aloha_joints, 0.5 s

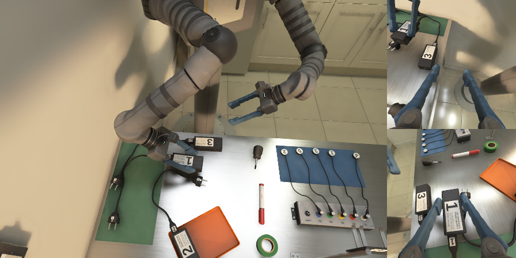R joints 99 -13 119 104 -26 -125 73, 532 -331 72, 37 60 -71, 85 -53 0, 49. L joints 50 17 -54 96 -117 97 -83, 423 -105 91, -35 -68 -64, -89 45 0, 64. Camera 854 -462 814, -50 22 -84, 41 91 0
[0.877, 0.302, -0.946, 1.681, -2.040, 1.701, -1.444, 0.52, 1.733, -0.221, 2.084, 1.820, -0.450, -2.177, 1.281, 0.39]

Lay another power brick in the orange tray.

[0.877, 0.302, -0.946, 1.681, -2.039, 1.701, -1.444, 0.52, 1.715, -0.296, 2.044, 1.687, -0.379, -1.782, 1.588, 0.31]
